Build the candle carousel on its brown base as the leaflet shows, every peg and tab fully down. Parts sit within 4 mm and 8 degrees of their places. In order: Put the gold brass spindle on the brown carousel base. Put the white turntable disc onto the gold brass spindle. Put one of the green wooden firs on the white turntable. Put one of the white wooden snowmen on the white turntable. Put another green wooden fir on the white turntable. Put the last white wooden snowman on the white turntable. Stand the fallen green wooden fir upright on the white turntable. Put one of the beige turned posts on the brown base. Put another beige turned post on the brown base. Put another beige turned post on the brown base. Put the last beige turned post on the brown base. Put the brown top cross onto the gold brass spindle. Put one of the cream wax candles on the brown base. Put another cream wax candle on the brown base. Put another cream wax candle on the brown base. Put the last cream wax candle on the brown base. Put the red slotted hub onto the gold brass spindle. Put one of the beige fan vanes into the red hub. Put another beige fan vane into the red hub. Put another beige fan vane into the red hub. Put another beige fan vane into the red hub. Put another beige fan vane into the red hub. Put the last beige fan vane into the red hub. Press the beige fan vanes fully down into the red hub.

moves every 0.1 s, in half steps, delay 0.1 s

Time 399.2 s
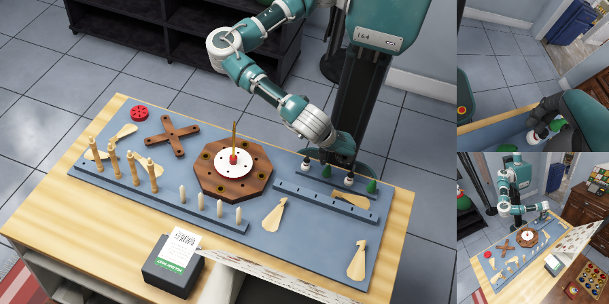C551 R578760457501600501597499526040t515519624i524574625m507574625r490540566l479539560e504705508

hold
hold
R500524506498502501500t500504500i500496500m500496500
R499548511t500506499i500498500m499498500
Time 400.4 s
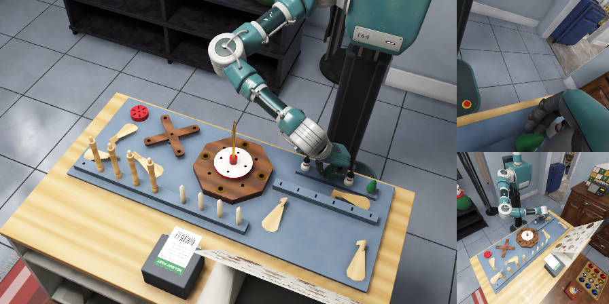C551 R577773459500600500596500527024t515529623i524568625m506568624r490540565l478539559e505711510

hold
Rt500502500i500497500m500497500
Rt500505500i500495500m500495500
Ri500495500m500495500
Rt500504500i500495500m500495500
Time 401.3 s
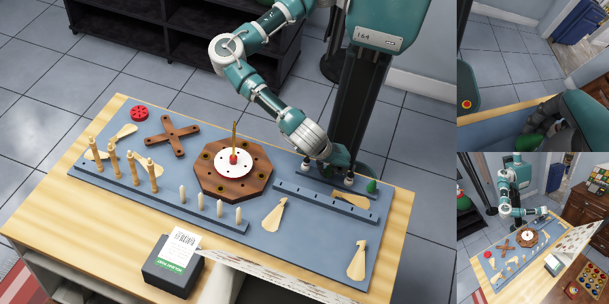C551 R577773459500600500596500527017t516530624i524562626m506562626r490540566l478539560e505711510

Rt500506498i499498498m500498498r500500499l501500499
Rt502512496i499496498m500495497r500500497l501500497
R501496502t502515496i499494498m500493497
R498476501i499493498r500500497
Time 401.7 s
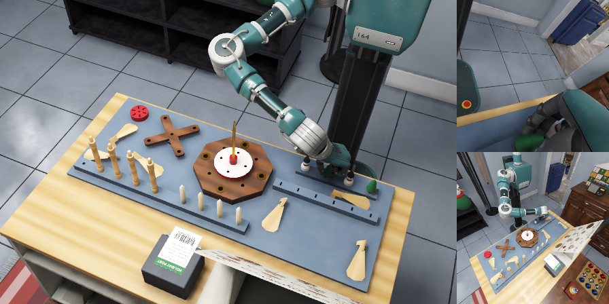C551 R577773459500600500596500527015t515531624i524561625m506562625r490540565l479539558e505711510

R493454501500496500500t501512497r500500497l501500498
R473440502501484502500l501500498
R450434504501472502500r500500497l500500498
R426436504501464502500r500500497l500500498
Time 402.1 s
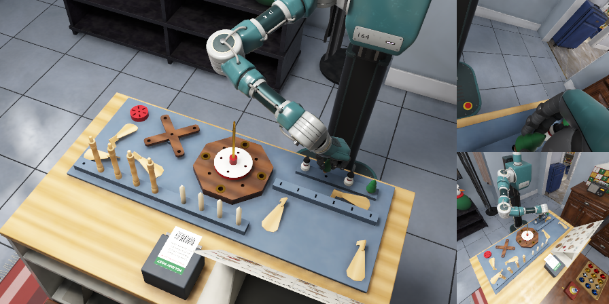C551 R575765459500600500595500532014t515532624i524560625m507562626r490540561l479539555e504707510

R408444504500458500500
R395462504503454500500r500501498l500501498e487468509
R391478506503454500500e490472506
R388492505503454500500
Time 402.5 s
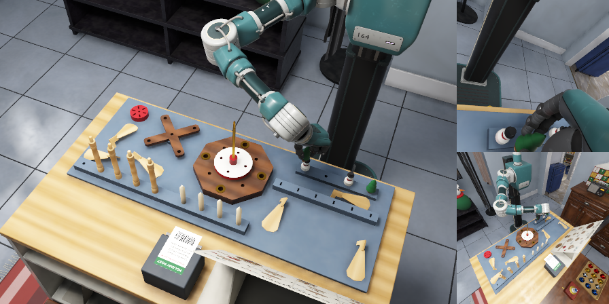C551 R556754460500600499581501558014t515532624i524560625m507562626r490540558l479540553e500700512

R386500507501456502500m499492496r500501499l500501499
R386504507503456503500e494478505
R393506506503458503500e496458495
R418516503501468502500r499501499l500501499e499462490
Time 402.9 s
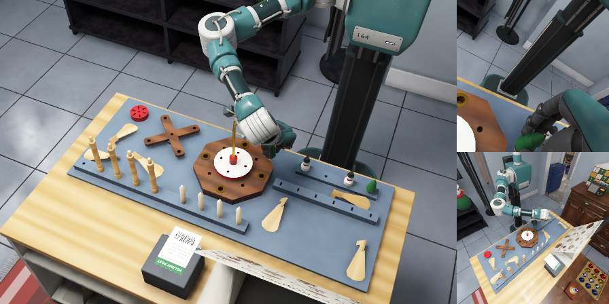C551 R532754461501600499559501581014t515532624i524560625m506561625r490541557l478541552e498696514

R449524502501480502500e502484493
R476520503
hold
hold
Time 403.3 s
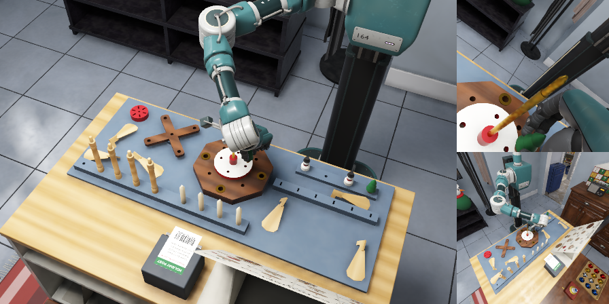C551 R519758461501600499545500589014t515532624i524560625m506561625r490542556l478542551e498692513

hold
R501500502
R501504502
R498506501
R497506503
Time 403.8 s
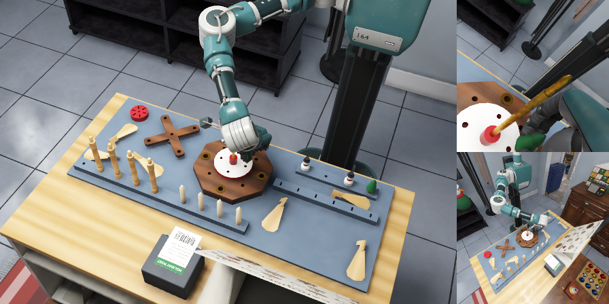C551 R519759461500600499545501589014t515532624i524560625m506561625r490542556l478542551e498692513

R497504503
R498504501
R498506501
R500506503
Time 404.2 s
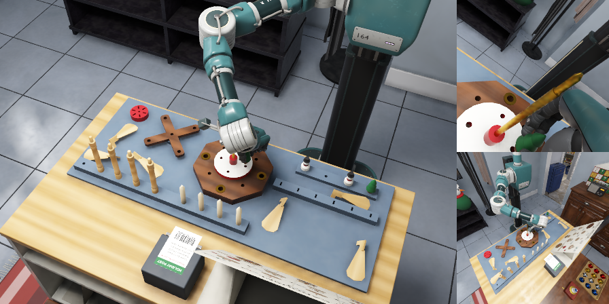C551 R518760461500600499545501589014t515532624i524560625m506561625r490542556l478542551e498693513

R500506503
R503504503
R504504502
R504504502
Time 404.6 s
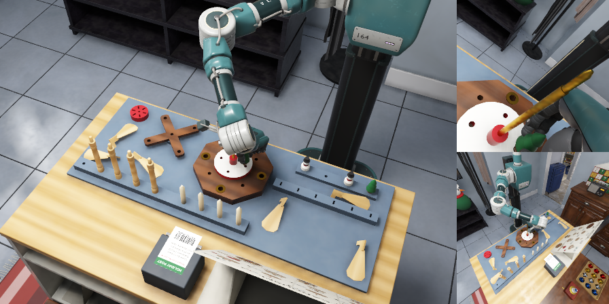C551 R517761461500600499545501589014t515532624i524560625m506561625r490542556l478542551e498693513

R504504502
R505502503
R504502502
R503504500
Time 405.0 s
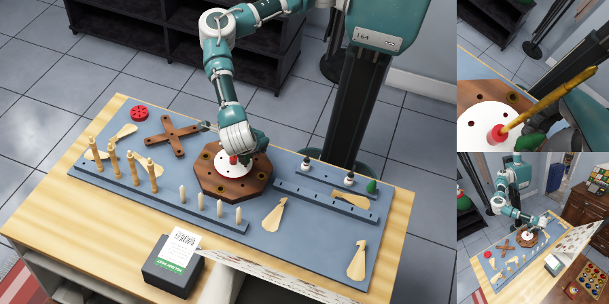C551 R518762462500600499545501589014t515532624i524560625m506561625r490542556l478542551e498694513

R500508500500500497500
R500508500501500492500
R498508501502500490500
R501508502
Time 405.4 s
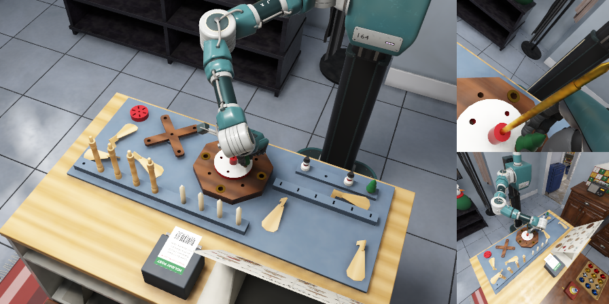C551 R518764461503600499545499589013t515532624i524560625m506561625r490542556l478542551e498695513

R503498500498500501500
R503498500500500503500
hold
hold
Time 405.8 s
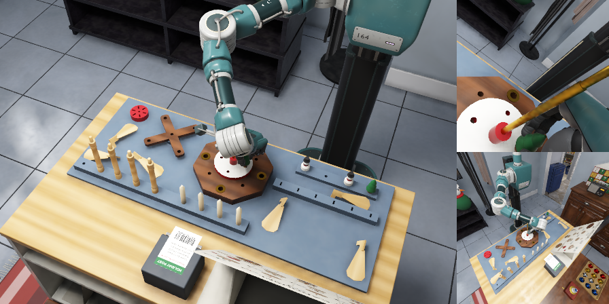C551 R517764461505600500545498589013t515532624i524560625m506561625r490542556l478542551e499695513

R503498503
hold
hold
hold
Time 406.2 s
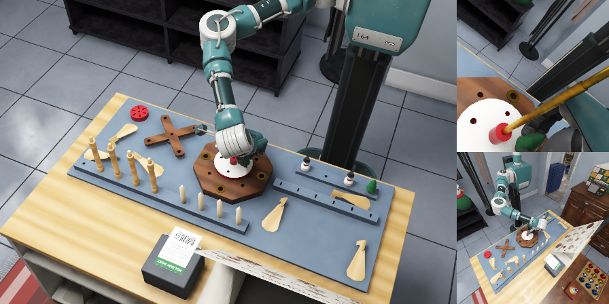C551 R517764461504600500545498589013t515532624i524560625m506561625r490542556l478542551e499695513

R501504502502498499500
R501508502
R500510503502500499500
R501498502500500500500
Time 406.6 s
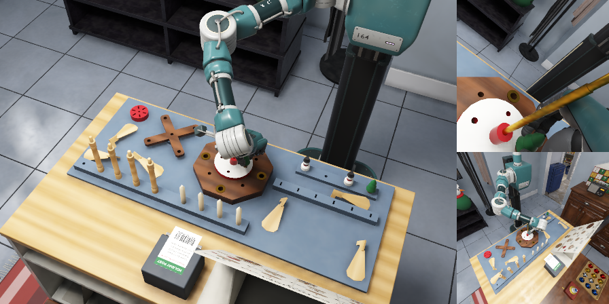C551 R518764461505600500544497590013t515532624i524560625m506561625r490542556l478542551e499695513

hold
hold
hold
hold
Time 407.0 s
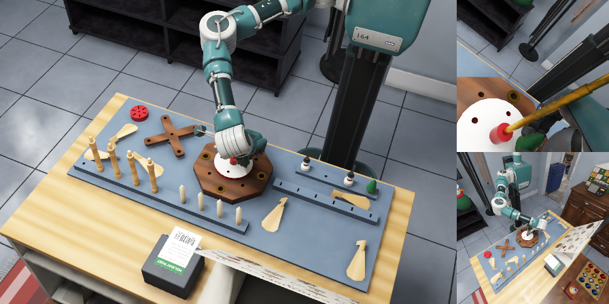C551 R517764461506600500544497590013t515532624i524560625m506561625r490542556l478542551e499696513

hold
Rt501507498i499496499m500495498r500501500
Rt500501500i500499500m500499500r500501500
Rt500499500i500501500m500501500r500499500
Rt500499500i500502500m500502500r500499500
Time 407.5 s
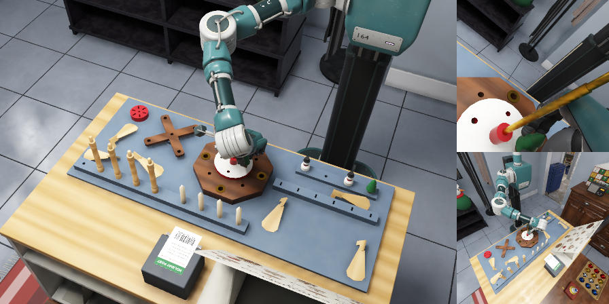C551 R517764461505600500544497590015t515531624i524560625m506561625r490543556l478542551e499696513

Rt500498500i500502500m500503500
R504500502t500498500i500503500m500503500
Rt500493500i500508500m500507500r500499502l500499502
Rr500499503l500499503
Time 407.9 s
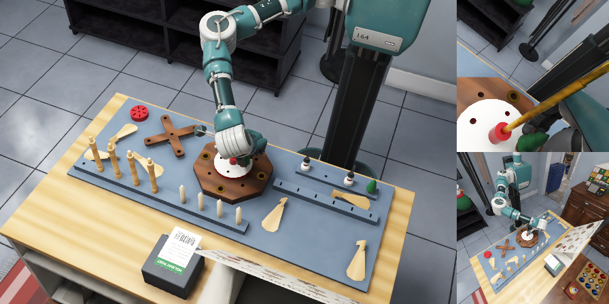C551 R517764462505600501544497590020t515529624i524563625m506565625r490541556l478542551e499696513

Rr500499507l501498506
Rm501501500l500499504
R501490502r500500504l500500503
R501472502r500500502l500500502
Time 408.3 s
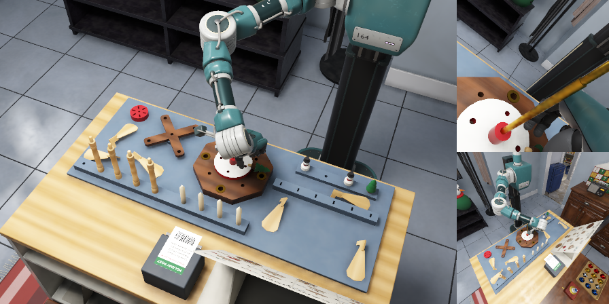C551 R517764462505600501544497590032t515523624i524570625m506570625r490540563l478540556e499696513

R503454500r500500502
R504446502500502500500r500500502e496464498
R515450502500508500500l501500501e496460498
R540472503500520503500r500500501e495478507
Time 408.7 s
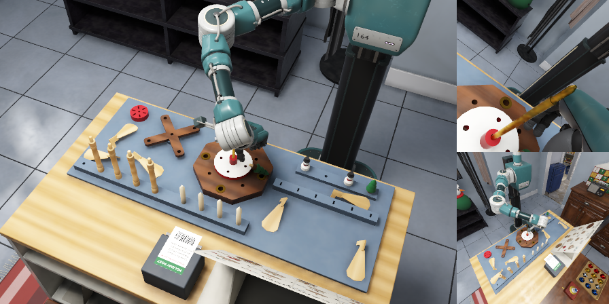C551 R518755462505600500545497589032t515523624i524570625m507570625r490540565l478540558e498691514

R568494504500532503500e495500512
R589508504500544503500l500499501e495510512
R602514504500552503500e495514512
R607520507500554503500e495526515
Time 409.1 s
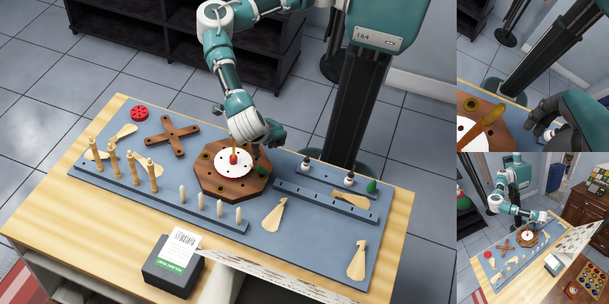C551 R532754462503600500566498575032t515523624i524570625m507570625r490540566l479539559e497689515

R606520506497554503500e495524515
R603524505497554503500e496518511
R596528503498550501500
R581528504500542500500
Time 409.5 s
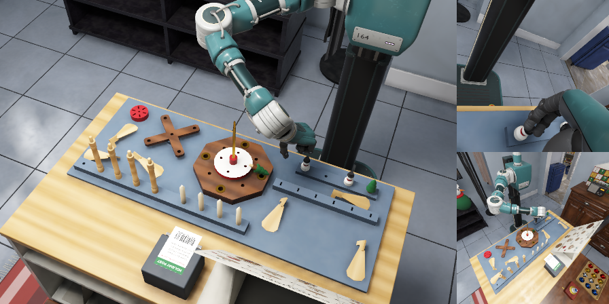C551 R553758463500600500590500544032t515523624i524570625m507570625r490540566l478539560e496693518

R556522504500530500500
R528512502
R510504502499504498500
R503500500
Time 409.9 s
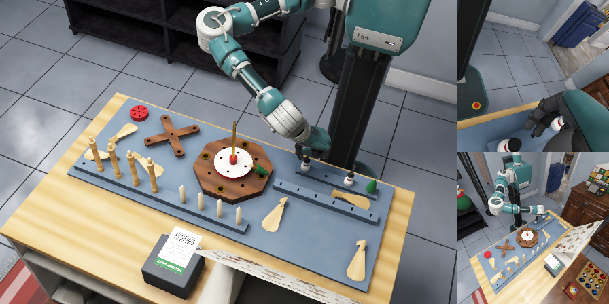C551 R563761464500600501596500528032t515523624i524570625m507570625r490540566l478539560e496696517

hold
R501508502t500502500i500499500
R502526506498500501500t501506499i499497499m500497499r500500499l501500499
R504544510t500501500i500499500m500499500r500501500l501500500
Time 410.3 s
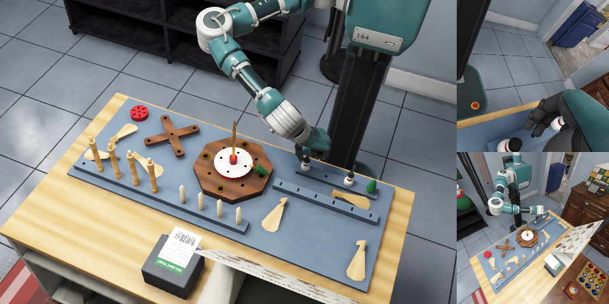C551 R563763464501600500596499527031t515524624i524570625m507570625r490540566l478539560e496696518

R504550510r500500501
R502544509r500500501e503514500
R502524506
hold
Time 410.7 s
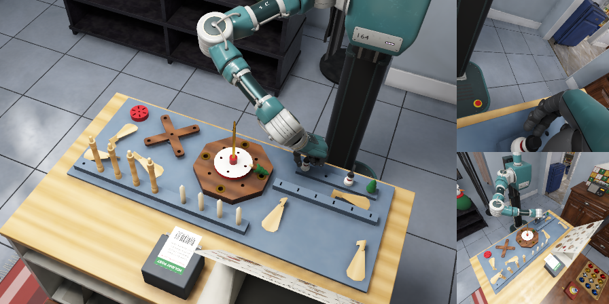C551 R563772466500600500596500527029t515525624i524569625m507569625r490540566l479539560e497700518

hold
Rt500501500i500498500m500499500
Rt500505500i500495500m500495500
Ri500495500
Rt500504500i500495500m500495500
Rt500504500i500494500m500495500
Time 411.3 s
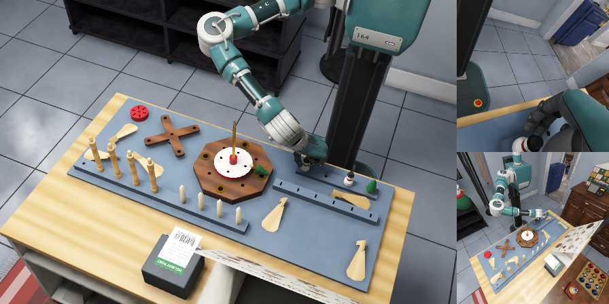C551 R563772466500600500596500527022t515528624i524565626m507565625r490540566l479539560e497700518

Ri500495500m500495500
Rt500504500i500494500m500495500
Rt500504500i500494500m500495500
Rt500499500i500494500m499500500
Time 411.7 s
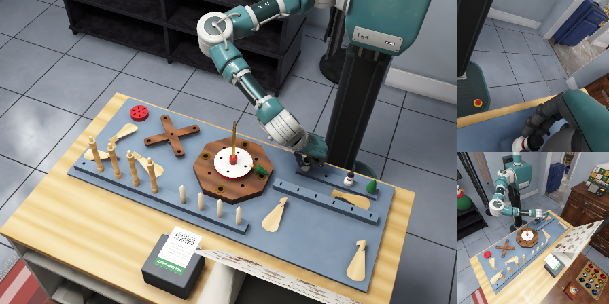C551 R563772466500600500596500527013t515531624i524559626m507560625r490540566l479539560e497700518

Rt500499500i500494500m500501500
Rt500506499i499497499m500497499r500500499
Rt501513497i498497498m500494498r500500497l500500498
R501498502t501512497i499499498m500494498l500500497
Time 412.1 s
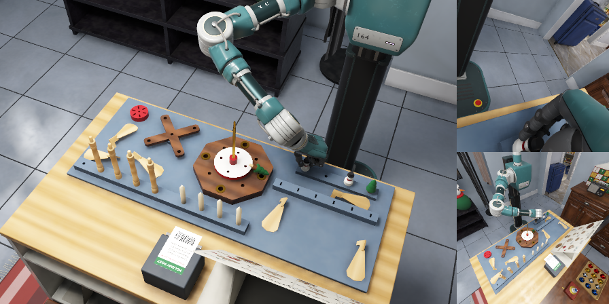C551 R563772466500600500596500527011t515531625i524554626m506559626r490540566l479539560e497700518

R499484498t501511497i499497498m499493497r500500497
R495466497501502502500t501509497r500500497l501500497
R477462486500512503500r500500497
R454468471498522501500t501508497m500492496r500500497l501501498
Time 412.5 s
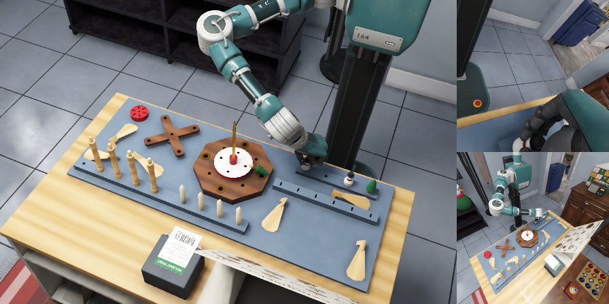C551 R562769465500600500596500527007t515535624i524554625m506559626r490540563l479539556e496699519

R432474459500530500500r500500497l500500498
R421476452500536500500e490486519
R415478449500538500500t500508498m500493497r500501497l500500498e492484515
R415478449500538500500
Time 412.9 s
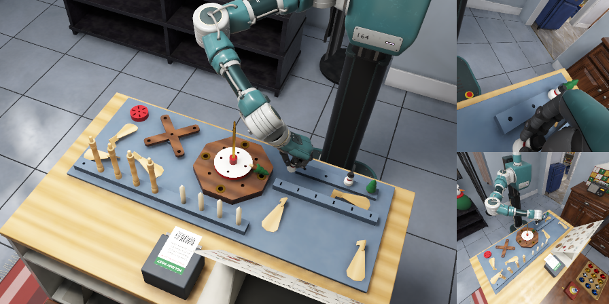C551 R549763457500600500600500507007t516535624i524554625m506559625r490540559l479539554e494696523

R414476453498538501500
R410474462498540501500r499501499l500501499
R408476483498542501500t500510497m499492496
R406478505498544501500r500501499l500501499e484486551
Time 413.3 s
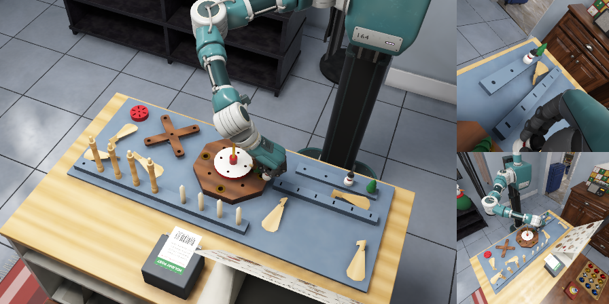C551 R530758447500600500598500479007t516534624i524554625m507559626r490541557l479540552e493693526

R411482532498542501500r500501499l500501499e480480568
R423486552498538501500
R444500549500528500500
R467514532500518500500t499510497m500491496r500501499
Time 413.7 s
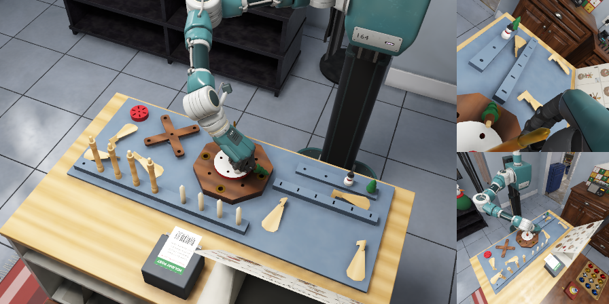C551 R511755452500600500587501450006t516535624i524553625m506559625r490542556l478541551e489690540

R488518516501508502500t499511496i499497499
Rt499512496
R503500500t500512496
Rm500490495
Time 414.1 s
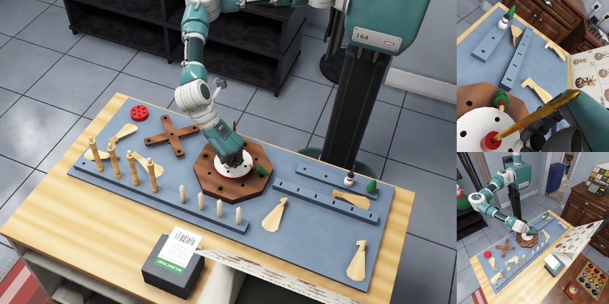C551 R506757456499600501582501443006t515535624i523553625m506559626r490543556l478541551e488691545

hold
R503502503
R504504505497500500500
R504506505
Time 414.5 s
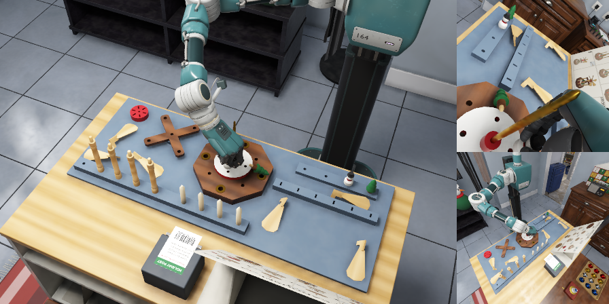C551 R506758456499600501582501443006t515535624i523553625m507559626r490543556l478541551e488691545

R504508505
R503508503497500500500
R504508502
R504506502
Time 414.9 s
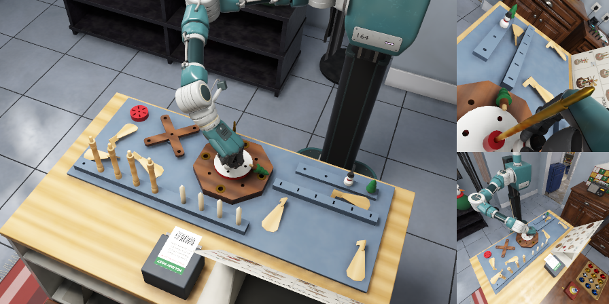C551 R506759457499600499582500443006t515535624i523553625m507559626r490543556l478541551e488692546

R503504500
R502504499
R504504499
R504502499m499489494
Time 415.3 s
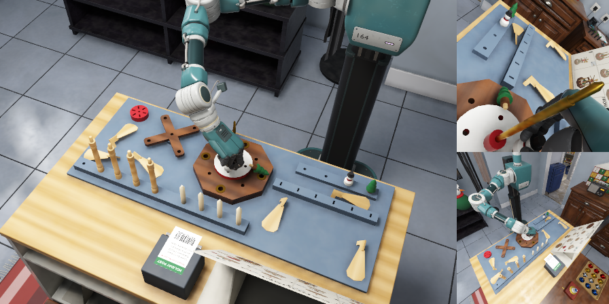C551 R506761457499600498582499443006t515535624i523553625m507559626r490543556l478541551e488692546

R504502499
R503504500
R503506500
R503508503496500501500
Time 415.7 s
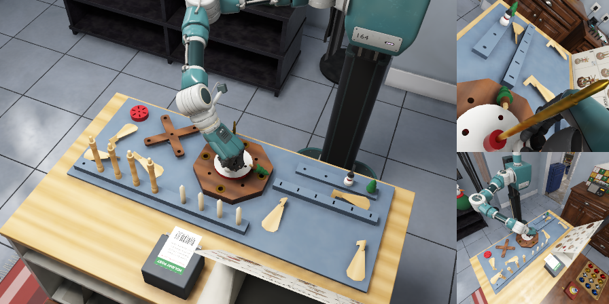C551 R506762456500600498582499443006t515535624i523553625m507559625r490543556l478541551e488693546

R502508506492500499500
R502508506492500499500
R503506503i500498500
R504506502
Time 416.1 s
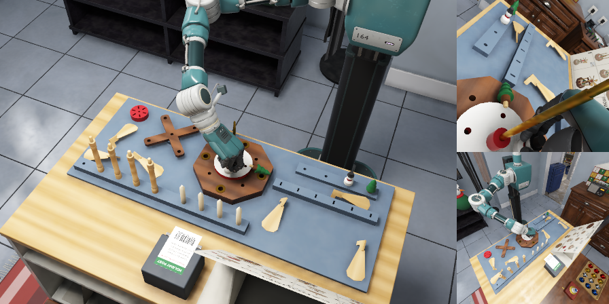C551 R506764457500600494582497443006t515535624i523553625m507559625r490543556l478541551e488694548

R504506502
R503498500
R501498502
hold
